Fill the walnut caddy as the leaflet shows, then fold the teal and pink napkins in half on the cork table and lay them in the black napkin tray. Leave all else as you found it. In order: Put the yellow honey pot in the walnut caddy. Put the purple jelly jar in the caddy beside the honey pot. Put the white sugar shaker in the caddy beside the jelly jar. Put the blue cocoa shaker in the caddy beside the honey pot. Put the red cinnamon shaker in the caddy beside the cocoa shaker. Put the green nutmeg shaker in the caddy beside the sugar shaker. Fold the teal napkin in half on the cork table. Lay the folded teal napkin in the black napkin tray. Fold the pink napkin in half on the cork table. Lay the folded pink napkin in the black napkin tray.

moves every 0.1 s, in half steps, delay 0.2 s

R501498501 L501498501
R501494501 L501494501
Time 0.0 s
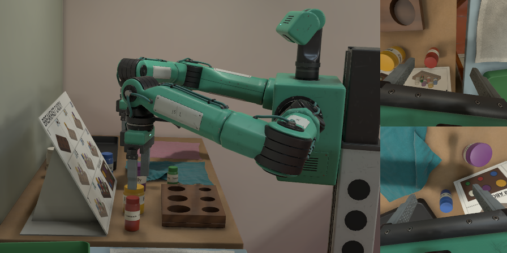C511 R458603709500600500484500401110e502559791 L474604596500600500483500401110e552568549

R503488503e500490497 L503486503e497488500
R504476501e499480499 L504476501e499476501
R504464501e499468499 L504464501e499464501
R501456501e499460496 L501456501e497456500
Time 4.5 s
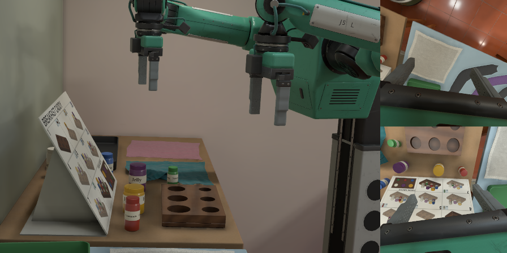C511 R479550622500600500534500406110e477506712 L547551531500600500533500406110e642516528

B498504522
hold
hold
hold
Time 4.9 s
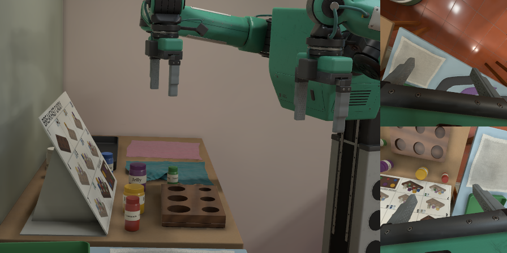C511 R487550608500600500542500409110e477506701 L564552524500600500542500409110e655516529

hold
hold
hold
hold
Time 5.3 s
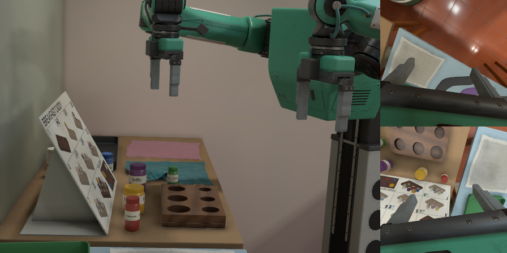C511 R487550609500600500542500409110e477506701 L563551524501600500542500409110e654516529

hold
hold
hold
R501500504500500500467
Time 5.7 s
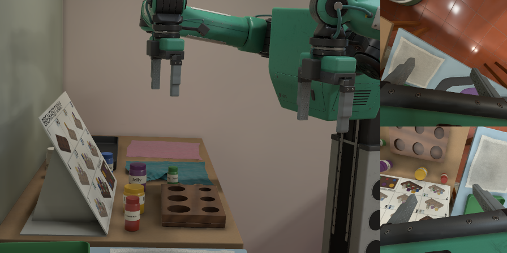C511 R487550608500600500542500409110e477506701 L563551524501600500542500409110e654516529

R498510510
R493524518
R483546531
R476566541
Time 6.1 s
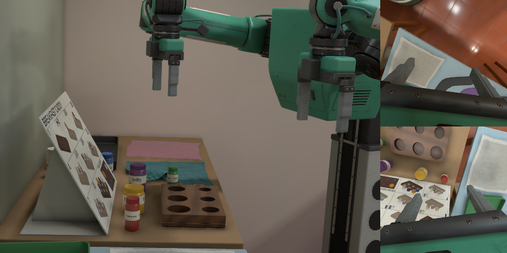C511 R486552609500600500542500409077e476508703 L563551524501600500542500409110e654516529

R470578549
R471580551e484542549
R471580551e487542547
R471582551e490540544
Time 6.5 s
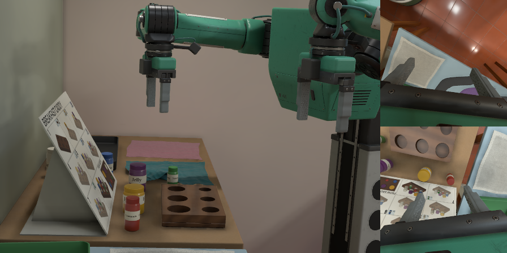C511 R481566618500600500542500409077e472516712 L563551524501600500542500409110e654516529

R473582549
R473582549
R473584549
R473586546
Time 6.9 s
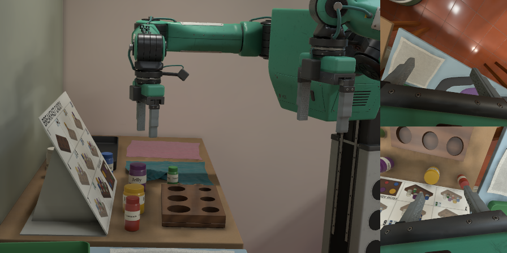C511 R475582626500600500542500409077e471523720 L563551524501600500542500409110e654516529

R480586537e501538521
R487582524
R496562513
R500542506
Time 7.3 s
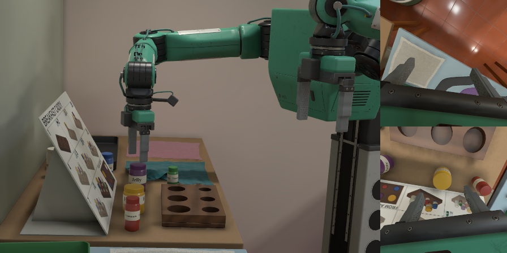C511 R469603636500600500542500409077e470534728 L563551524501600500542500409110e654516529

R500518503
hold
hold
hold
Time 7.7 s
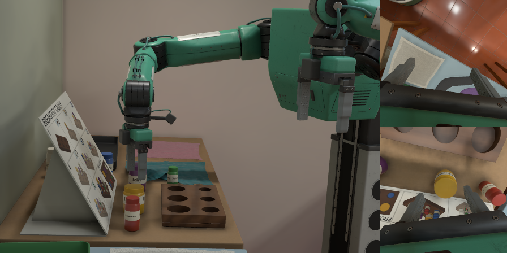C511 R468611637500600500542500409077e471537728 L563551524501600500542500409110e654516529

hold
hold
R501496504
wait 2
R503498503
hold
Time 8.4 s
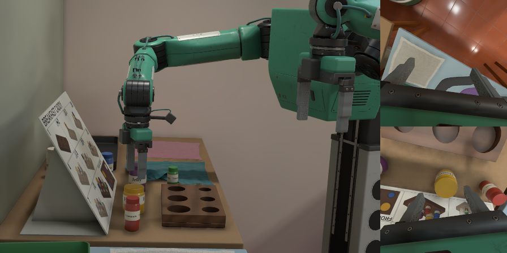C511 R469610637500600500542500409077e471537729 L563551524501600500542500409110e654516529

R501500501
R499508499
R497520497
R497532494
R499542496
R499548499
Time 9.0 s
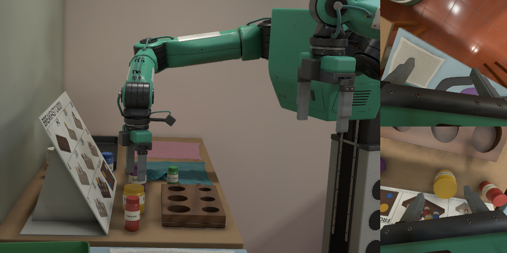C511 R468613636500600500542500409077e471539727 L563551524501600500542500409110e654516529

R499546501
R503538503
R503526503
R501512501
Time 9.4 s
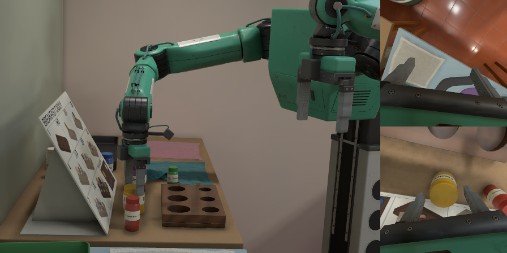C511 R468622635500600500542500409077e472544726 L563551524501600500542500409110e654516529

hold
R500498503
R500498503500500500474e500494494
hold
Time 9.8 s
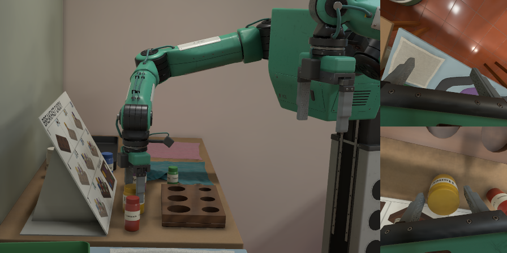C511 R468626635500600500542500409077e473546725 L563551524501600500542500409110e654516529

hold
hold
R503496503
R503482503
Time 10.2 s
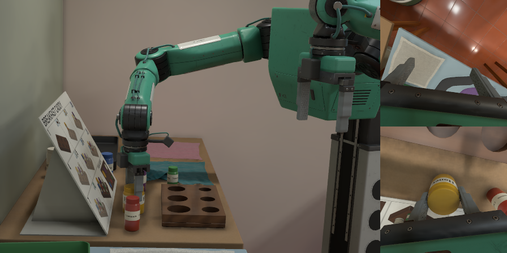C511 R468626635500600500542500409056e473545725 L563551524501600500542500409110e654516529

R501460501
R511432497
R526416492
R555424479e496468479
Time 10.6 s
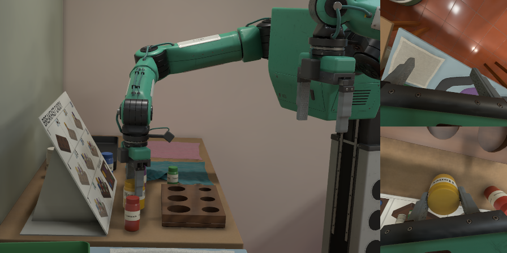C511 R469619635500600500542500409057e472542726 L563551524501600500542500409110e654516529

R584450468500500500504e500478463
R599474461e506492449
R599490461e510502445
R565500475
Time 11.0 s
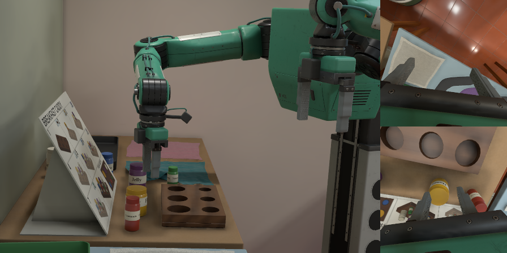C511 R484607628499600500542500409051e472537720 L563551524501600500542500409110e654516529

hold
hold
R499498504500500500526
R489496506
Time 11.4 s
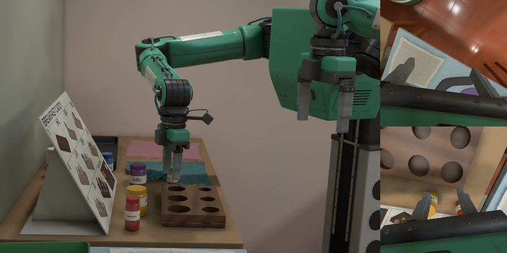C511 R492607625500600500542500409051e473537716 L563551524501600500542500409110e654516529

R472494511499500499500
R443492519
R421492527
R412496527
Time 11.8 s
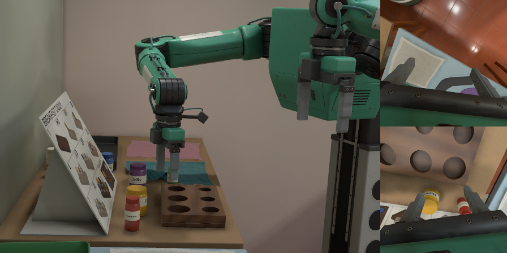C511 R486607627500600500542500409077e472537719 L563551524501600500542500409110e654516529

R421506525
R450518515
R480526508e501508496
R499518504
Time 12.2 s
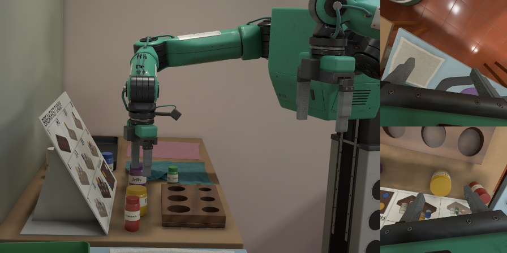C511 R470608631501600499542499409077e471537724 L563551524501600500542500409110e654516529

R500504503
hold
hold
R500510503
R500522503
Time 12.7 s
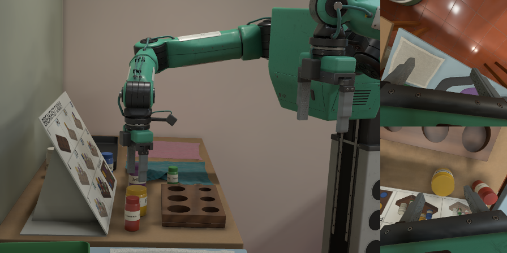C511 R469611631500600500542499409077e472538724 L563551524501600500542500409110e654516529

R501534504
R501542504
R501546504
R500544503
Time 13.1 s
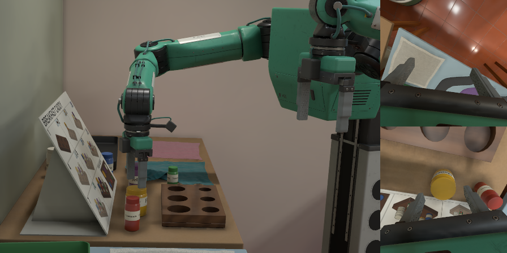C511 R469618632500600500542500409077e472542723 L563551524501600500542500409110e654516529

R503538503
R501526501
R501514501
hold
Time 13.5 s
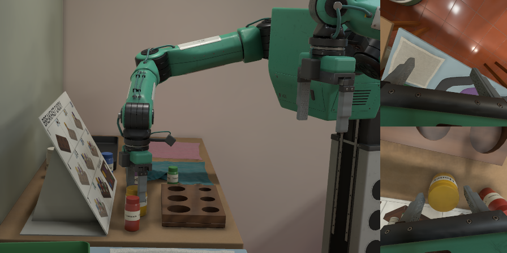C511 R469626632500600500542500409077e474546722 L563551524501600500542500409110e654516529

hold
R500496503500500500474
hold
hold
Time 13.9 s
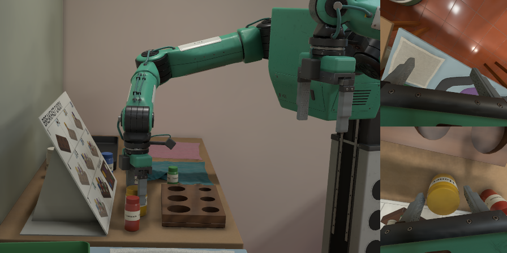C511 R469627632500600500542500409076e474547722 L563551524501600500542500409110e654516529

hold
R503496503
R503482503e497486497
R501464501
R507436499
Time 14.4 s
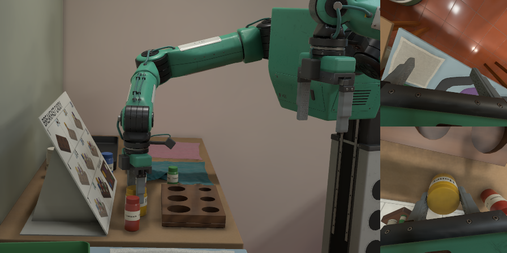C511 R469626632500600500542500409056e473546722 L563551524501600500542500409110e654516529

R521418496
R551422486
R581446477e500478472
R596468470e505488459
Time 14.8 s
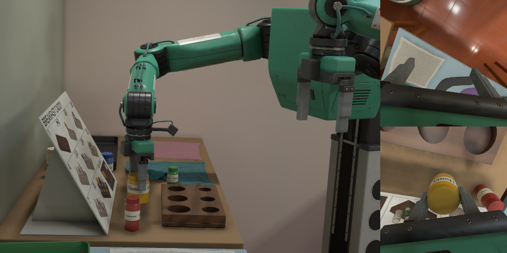C511 R471615631500600499542499409056e472540723 L563551524501600500542500409110e655516529

R598486468e509498452
R584512474
R565530481
R537538492
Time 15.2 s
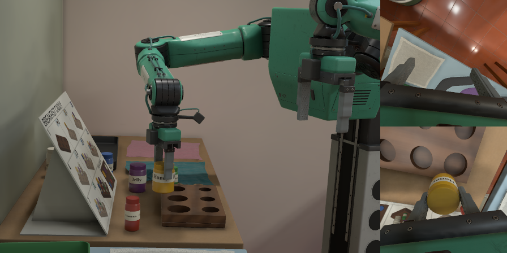C511 R492608624500600500542500409056e474538714 L563551524501600500542500409110e654516529

R514534500
R501518504
hold
R501498501
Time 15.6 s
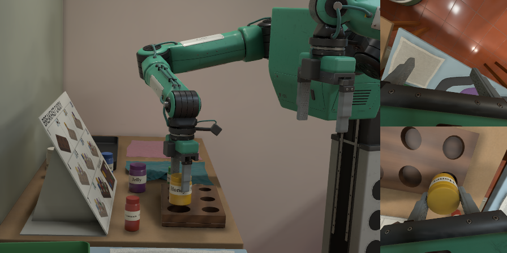C511 R499615622500600500542500409056e475543711 L563551524501600500542500409110e654515529

hold
hold
hold
R499500501
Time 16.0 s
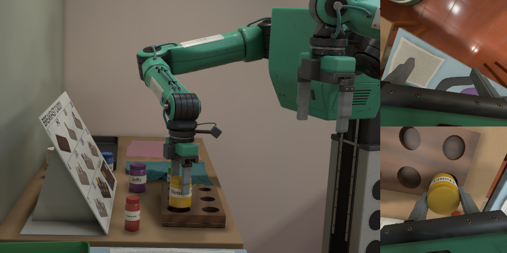C511 R499616622500600500542500409056e475543711 L563551524501600500542500409110e654516529

R497502497
R497506494
R499508496
R500516500
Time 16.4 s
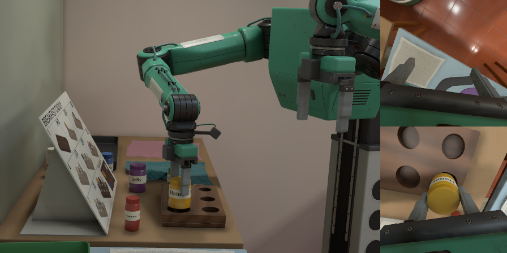C511 R498617621500600500542500409056e476544710 L563551524501600500542500409110e654516529

R501522501
R500524503
R500520503
R503512503
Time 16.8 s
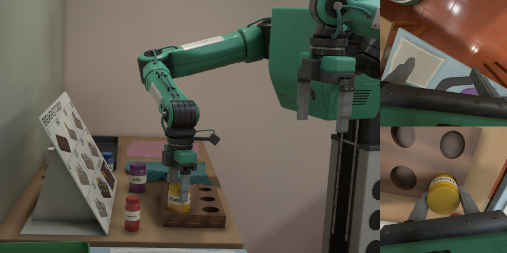C511 R498621621500600500542500409056e476546710 L563551524501600500542500409110e654516529

hold
hold
hold
R501500501500500500513
hold
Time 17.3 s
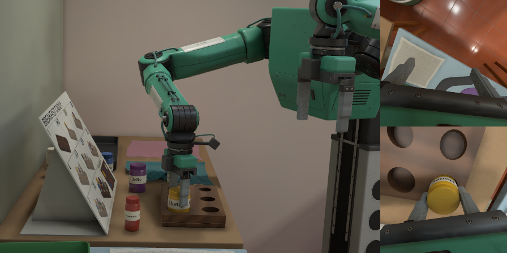C511 R498623621500600500542500409056e477547710 L563551524501600500542500409110e654516529

hold
R500498503
R500496503
R500484503e497486497
R500466503
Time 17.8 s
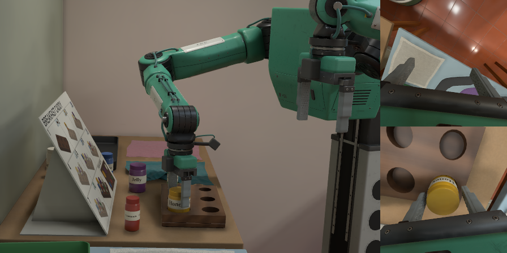C511 R498623621500600500542500409069e477547709 L563551524501600500542500409110e654516529

R500440503
R499422507500500500503
R490422524
R481440544
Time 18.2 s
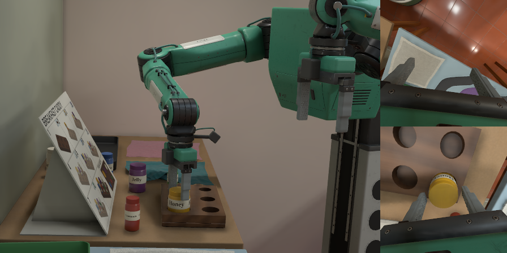C511 R498617621500600500542500409069e476543710 L563551524501600500542500409110e654515529

R468462568e481472566
R460480584e482476582
R457490593
R457494596
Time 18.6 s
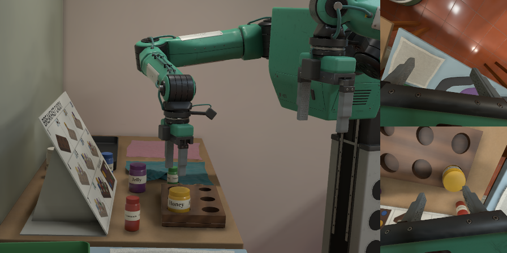C511 R492603631500600500542500409072e471535724 L563551524501600500542500409110e654516529

R455496594
R455498594
R457498593e506486592
R458500594
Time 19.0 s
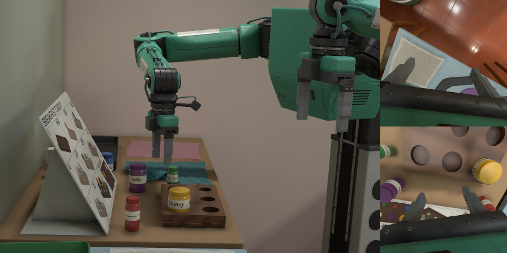C511 R484603648500600500542500409072e470534740 L563551524501600500542500409110e654516529

R455500594
R457504596
R459512590
R465520579e522496565
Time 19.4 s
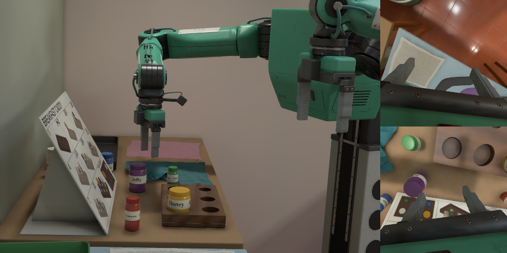C511 R473603670500600500542500409072e474531765 L563551524501600500542500409110e654516529

R477526554
R488526525
R497518508
hold
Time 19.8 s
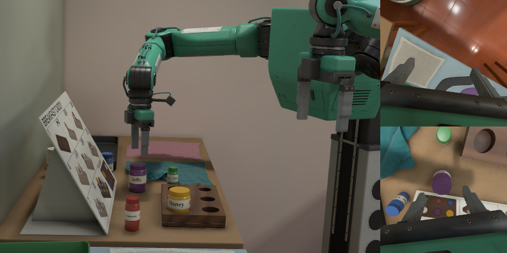C511 R466607684500600500542500409072e477532775 L563551525501600500542500409110e654516529

hold
hold
R500508500
R499520499
R497534497
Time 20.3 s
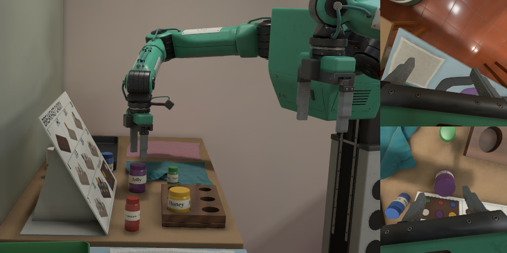C511 R466609685500600500542500409072e477532775 L563551524501600500542500409110e654516529

R497544497
R499548499
R501544501
R501536501
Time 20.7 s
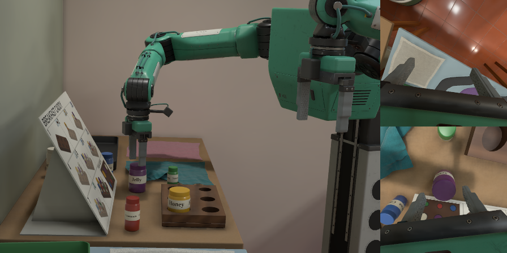C511 R465616684500600500542500409072e477536773 L563551524501600500542500409110e654516529

R500526503
R501514501
hold
hold
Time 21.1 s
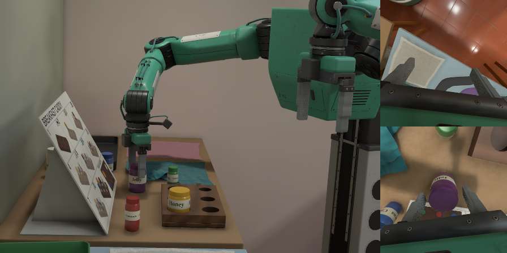C511 R465624684500600500542500409072e477540771 L563551524501600500542500409110e654516529

R500498503499500501475
hold
hold
R503498503
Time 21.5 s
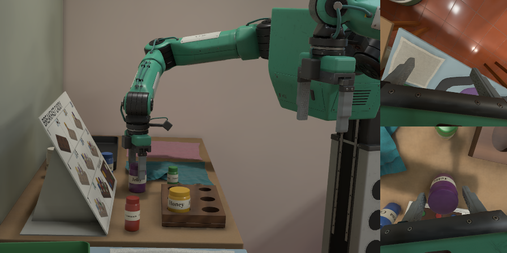C511 R465625684500600500542500409052e477540772 L563551524501600500542500409110e654516529

R503496503
R501482501500500500495
R500464500e496480499
R506440494e494468500
